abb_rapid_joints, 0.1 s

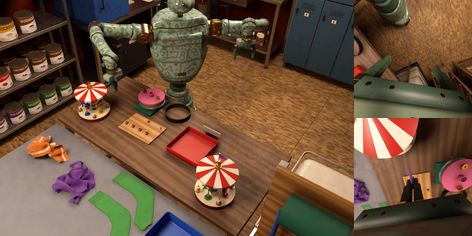R joints -18 109 16 105 133 -92 2, 399 -461 224, 0 1 -100, -71 70 0, 5. L joints 110 80 -79 126 163 -141 104, 326 357 319, 0 0 -100, 0 100 0, 110. Torso joints 377. Base. Camera 2010 -399 1352, -74 15 -65, 19 98 1
T_ROB_R: MoveAbsJ [-18.4,109.2,16.3,105.1,132.9,-92.2,2.1], vmax, fine, tool0;
T_ROB_R: g_MoveTo 4.9;
T_ROB_L: MoveAbsJ [110.4,80.0,-78.8,126.2,162.7,-140.5,103.9], vmax, fine, tool0;
T_ROB_L: g_MoveTo 110.0;
Set_torso [376.6];
Set_base [0.0,0.0,0.0];

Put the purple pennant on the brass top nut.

T_ROB_R: MoveAbsJ [-1.7,102.5,7.3,102.4,135.9,-106.3,1.2], vmax, fine, tool0;
T_ROB_R: g_MoveTo 0.2;
T_ROB_L: MoveAbsJ [110.4,80.0,-78.8,126.2,162.7,-140.6,103.9], vmax, fine, tool0;
